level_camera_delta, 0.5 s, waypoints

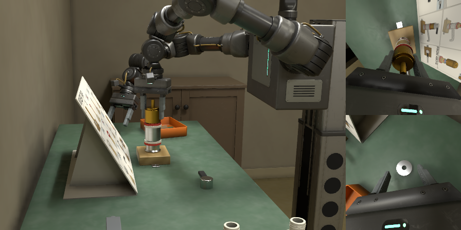R -220 411 1680, -27 79 -56, -90 0 44, 72. L -62 308 1362, 0 100 0, -96 0 28, 49. Base. Camera 1281, 0 22 98, 100 -1 0

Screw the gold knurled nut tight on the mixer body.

R500500500 L501500500500645500490 B500500500
